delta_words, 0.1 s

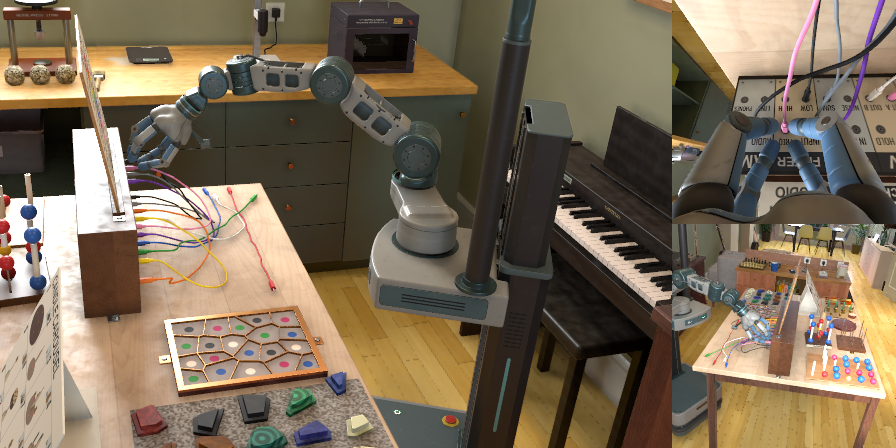R -429 778 1814, -67 72 -18, -30 -49 -82, 25, tips 0 -22 158, 22 0 157, 0 21 157, -21 0 157. Base. Camera 925, 3 45 89, 100 -7 0

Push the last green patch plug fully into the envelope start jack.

R right 35 up 15 away 11 cw 3 close 2t500501500i500500500m500500501r500500500 B500500500
